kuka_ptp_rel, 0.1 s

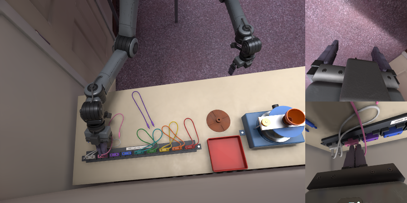R joints 27 24 41 71 -25 -66 9, 576 -699 836, 56 -32 -76, 49 87 0, 7. L joints 5 -1 -17 89 6 -94 12, 445 130 629, 0 0 -100, 0 -100 0, 94. Torso joints 339. Base. Camera 791 -454 1638, -37 5 -93, 43 89 -12

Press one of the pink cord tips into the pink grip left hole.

R: PTP_REL {A1 -0.20, A2 -0.07, A3 0.05, A4 -0.01, A5 0.03, A6 0.20, A7 -0.02}
R: GRIP(0.3)
